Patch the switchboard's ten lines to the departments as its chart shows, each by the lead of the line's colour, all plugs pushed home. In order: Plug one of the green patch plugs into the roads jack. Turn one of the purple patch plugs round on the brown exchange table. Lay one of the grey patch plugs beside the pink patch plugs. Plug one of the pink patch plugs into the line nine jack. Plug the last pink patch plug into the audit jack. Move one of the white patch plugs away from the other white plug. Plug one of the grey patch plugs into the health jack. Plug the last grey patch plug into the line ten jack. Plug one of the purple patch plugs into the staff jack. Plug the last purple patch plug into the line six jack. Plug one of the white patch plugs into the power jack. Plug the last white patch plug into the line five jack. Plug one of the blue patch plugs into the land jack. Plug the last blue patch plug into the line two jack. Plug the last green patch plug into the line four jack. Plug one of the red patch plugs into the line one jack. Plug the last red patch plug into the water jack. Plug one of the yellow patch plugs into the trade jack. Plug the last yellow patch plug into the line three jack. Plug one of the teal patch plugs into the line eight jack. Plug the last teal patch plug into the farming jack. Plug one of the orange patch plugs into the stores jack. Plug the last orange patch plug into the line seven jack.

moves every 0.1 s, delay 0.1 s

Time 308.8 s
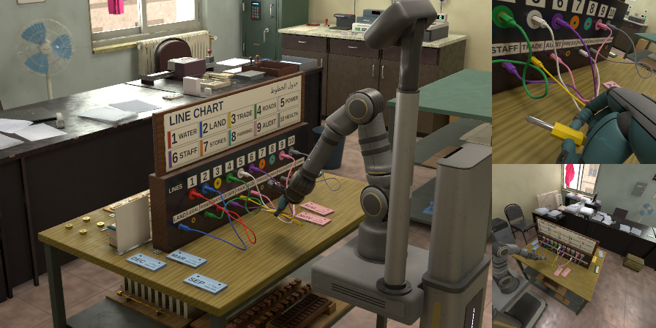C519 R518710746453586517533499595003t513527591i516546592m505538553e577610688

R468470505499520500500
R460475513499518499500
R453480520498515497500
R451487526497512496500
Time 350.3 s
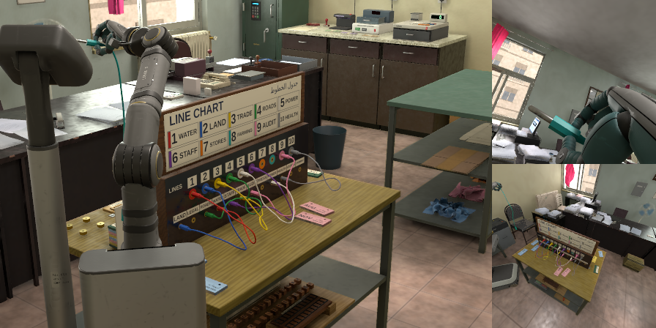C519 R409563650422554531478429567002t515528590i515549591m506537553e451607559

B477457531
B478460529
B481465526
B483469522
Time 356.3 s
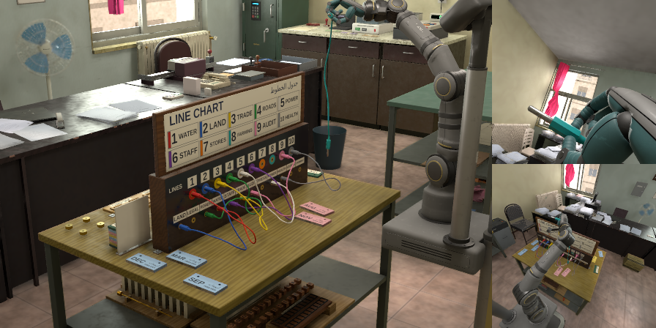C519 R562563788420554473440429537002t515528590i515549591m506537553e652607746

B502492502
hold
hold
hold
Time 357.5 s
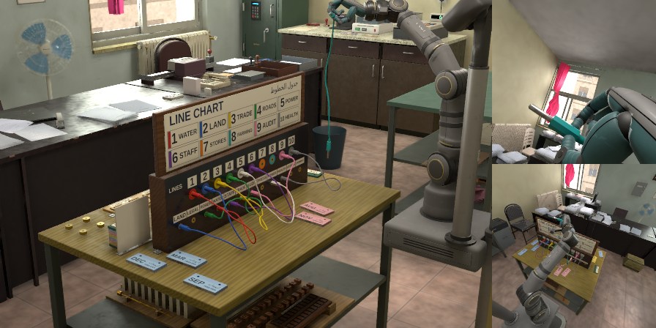C519 R564564792420554473440429537002t516528590i515548591m506537553e653607748

R510518537
R512521544499501500500
R513523548499501500500
R513524550
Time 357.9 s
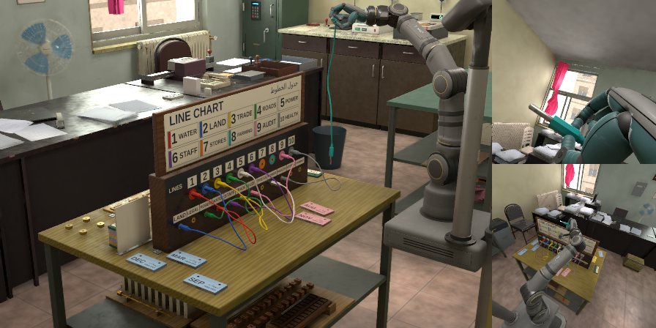C519 R568571805420553473440430538002t516528590i515548591m506537553e651608754

R513525550499501500500
R513525550499501500500
R513524549
R514524549499501500500
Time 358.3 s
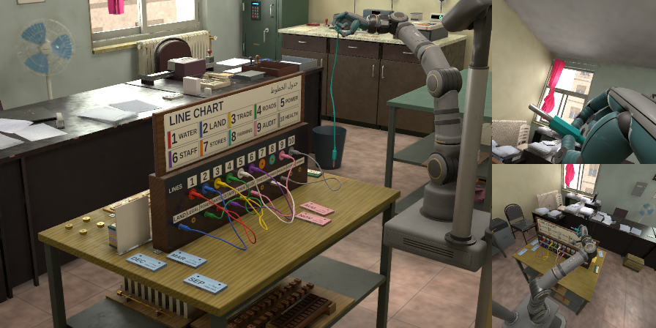C519 R572579823420553473440430540002t516528590i515548591m506537553e648610764

R514524550
R514525549499501500500
R513525547
R512525545499501500500
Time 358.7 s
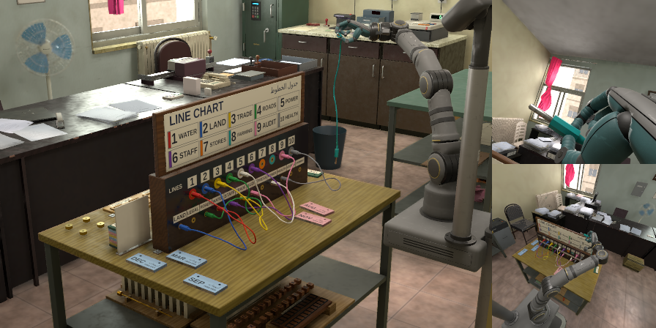C519 R577588840420553473441431541002t516528590i515548591m506537553e646615777

R510526539499501501500
R508527531
R506528521
R504528513500501500500
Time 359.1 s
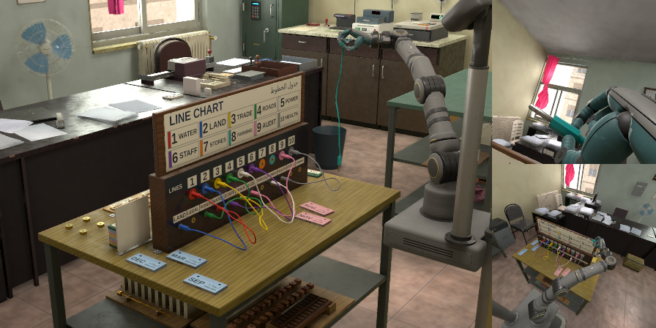C519 R581598854419552473441431542002t516528590i515548591m506537553e646621786

R503529506500502500500
R502530502
R503531500500503499500
R504533499500503499500
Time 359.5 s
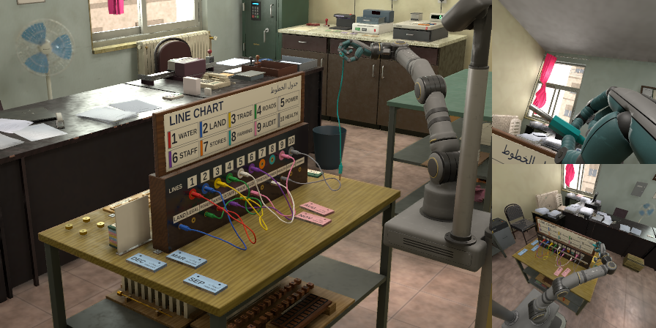C519 R582608856418552474443430543002t516528590i515548591m506537553e646619783

R507535495499505500500
R510538492499506500500
R514540488499507500500
R516542486499508500500
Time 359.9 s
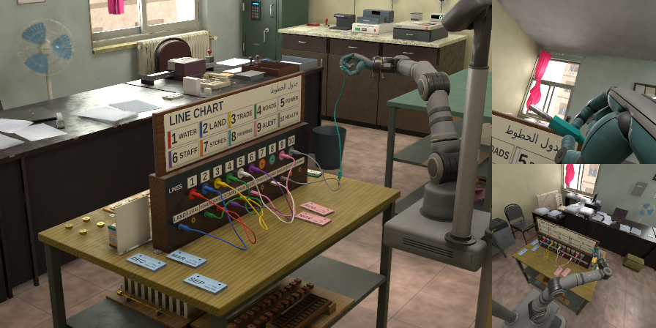C519 R585621855417551479446431547002t516528590i515548591m506537553e648615776

R517543484499509501500
R516544484499511500500
R512543483498512500500
R507542483498514499500
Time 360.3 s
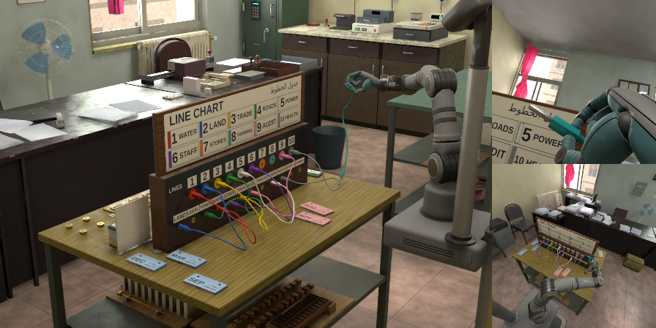C519 R591637849414550489453430554002t516528590i515548591m506537553e650611767

R500541481498517499500
R495540480499519499500
R491539479499521499500
R489538480499522498500
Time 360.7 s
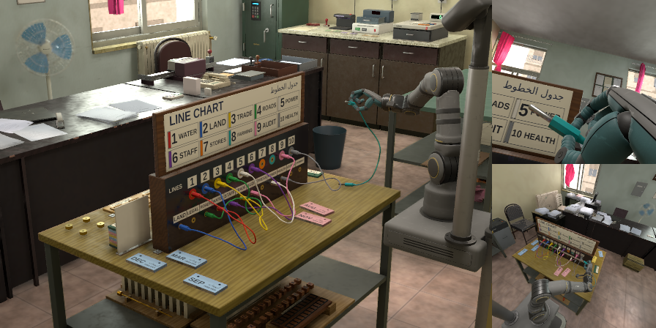C519 R591651843413550507466431564002t516528590i515548591m506537553e652608757

R487537480498522498500
R485535480497522497500
R483531481495522497500
R481526483493522497500
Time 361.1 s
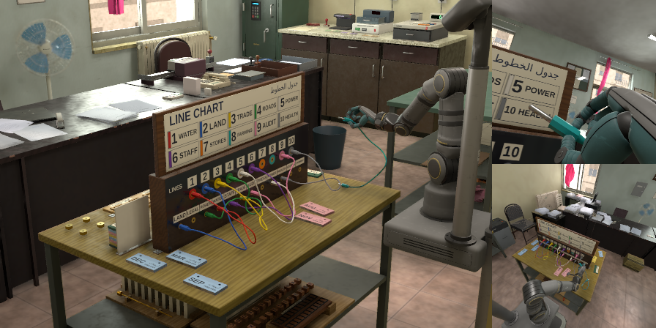C519 R586664836420552529483434573002t516528590i515548591m506537553e652608751

R478521484491521497500
R476518485489520497500
R474516485488520497500
R474515485488520497500
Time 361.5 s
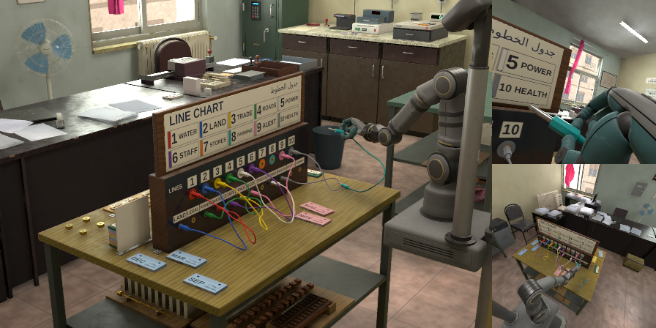C519 R579672831431559542501443582002t516528590i515548591m506537553e650608749

R474514485488520497500
R474514485487520496500
R474514486487520497500
R475515488486519498500
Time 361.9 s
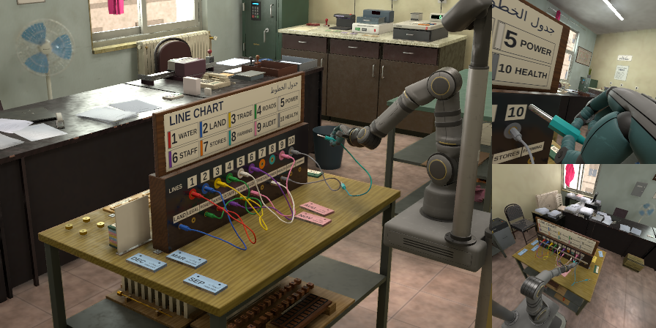C519 R569677825444568548520455587002t516528590i515548591m506537553e644609753

R477515490485518499500i506476478
R478515492484517500500
R478515494484517502500
R478515496484517503500e476514523
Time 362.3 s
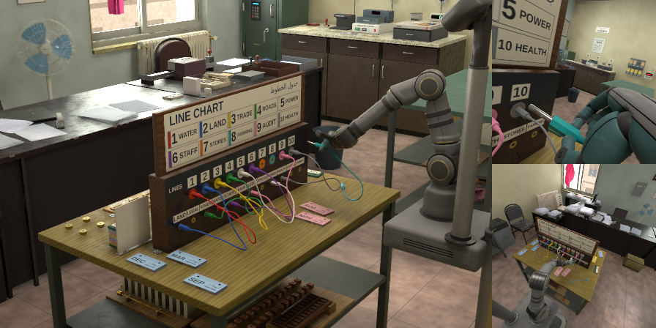C519 R561683821456577546539470587002t516528590i515548591m506537553e635612760

R479514497484516504500
R480513499484515504500
R482512499485513503500
R485511499488511503500
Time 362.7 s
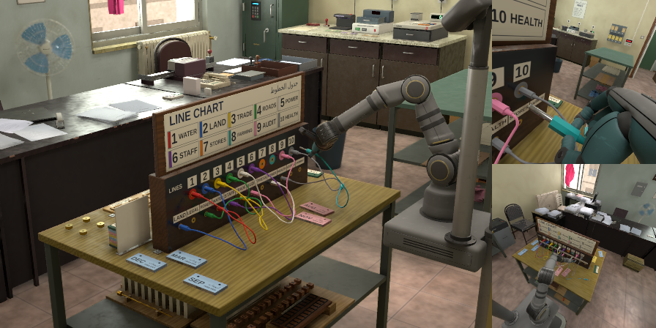C519 R554688819460584538556489582002t516528590i515548591m506537553e626618768

R489508499491508502500
R493504499494506502500
hold
R499501500
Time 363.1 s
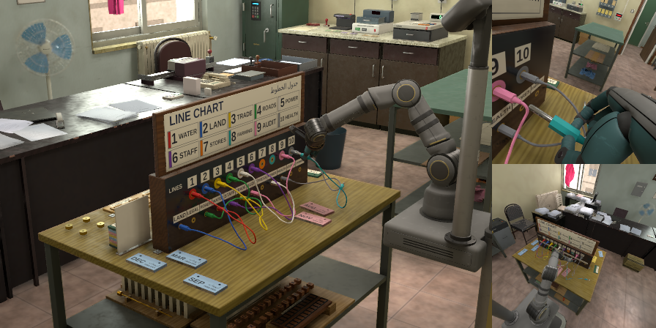C519 R550691819462587533565500576002t516528590i515548591m506537553e623621770

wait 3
R501499501
hold
hold
R501498500
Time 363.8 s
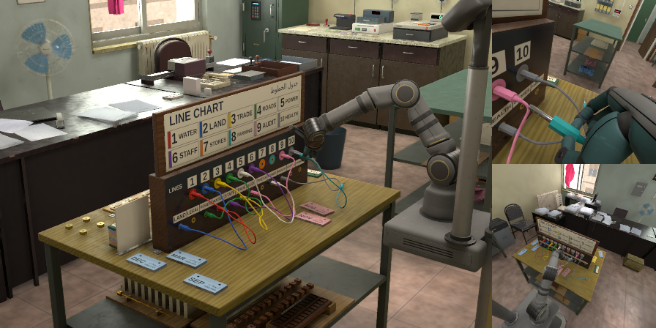C519 R550692819462587532565500576002t516528590i515548591m506537553e623621770

hold
hold
R501500501
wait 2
B504501500
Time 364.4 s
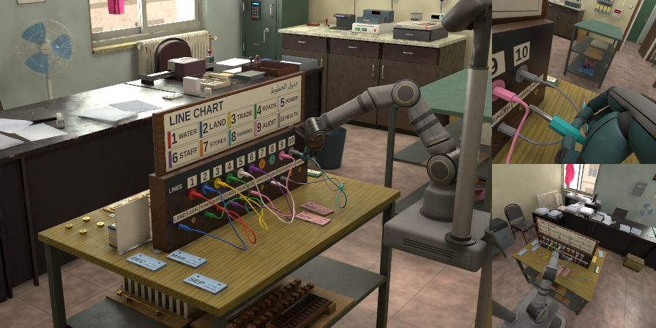C519 R550691819462587533565500576002t516528590i515548591m506537553e623620770

B515503500
B526505500
B529505500
B520504500
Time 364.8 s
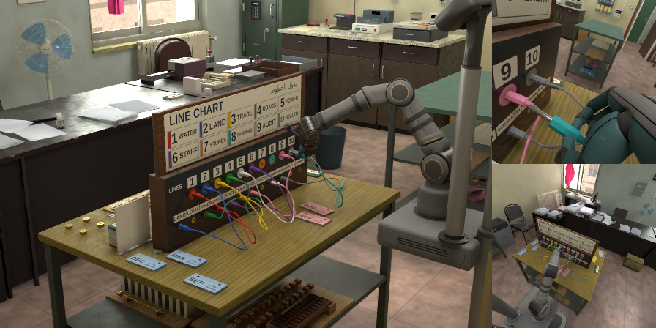C519 R542692823462587532565500576002t516528590i515548591m506537553e616620774

hold
hold
hold
hold
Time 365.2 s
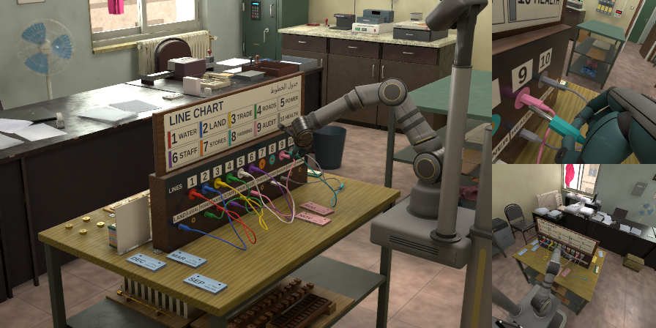C519 R541691823462586533565500576002t516528590i515548591m506537553e614620775

hold
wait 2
R499501499499500499500
R498504498498499498500
R495507497497498496500t503524484
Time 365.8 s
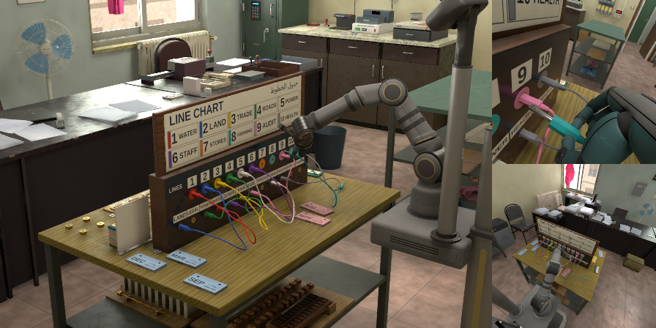C519 R540692823462587532565500576002t516528590i515548591m506537553e613621775

R493509497496498495500
R490510498495498494500
R488510500495498494500
R487509501496498495500
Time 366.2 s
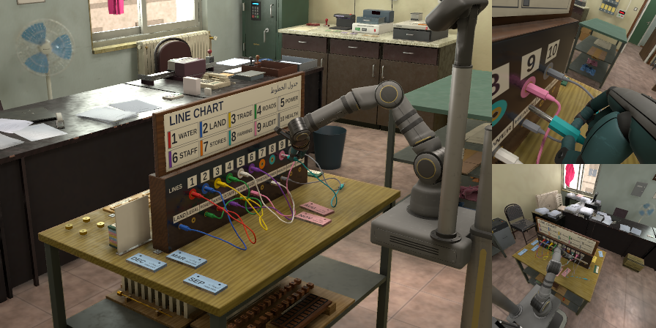C519 R538695822467591527563500577002t516528590i515548591m506537553e609624778

R488508503497498497500
R491505504
R494502504
R497500503
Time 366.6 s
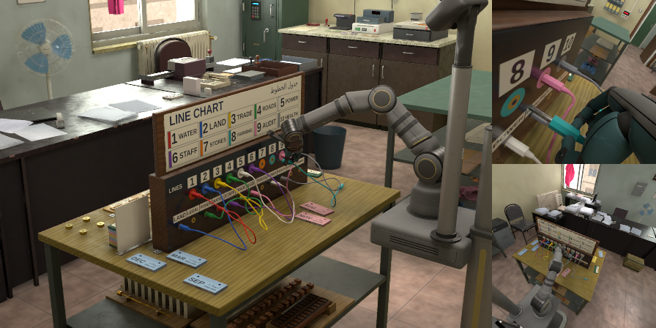C519 R534698823470593523562500579002t516528590i515548591m506537553e606628779

hold
R500500501
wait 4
R500500500
hold
hold
R498500501498499498500
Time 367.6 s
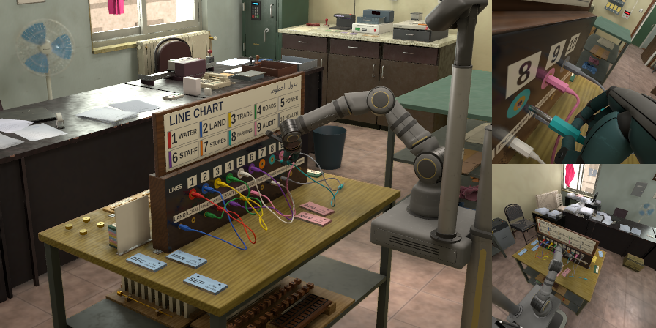C519 R533698823470593523562500579002t516528590i515548591m506537553e606629779

R496500503498499497500
R494500504498499497500
R494499505
R493499506
